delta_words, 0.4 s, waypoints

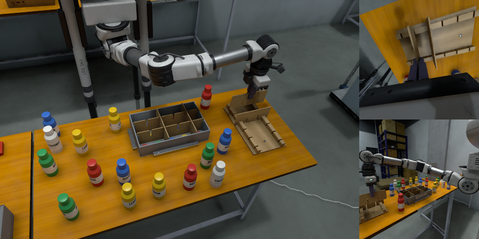R 328 704 797, 0 100 0, 30 0 -95, 2. Base. Camera 824, 5 73 68, 100 -6 0

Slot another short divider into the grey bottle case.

R left 51 up 30 near 18 cw 16 close 2 B500500500
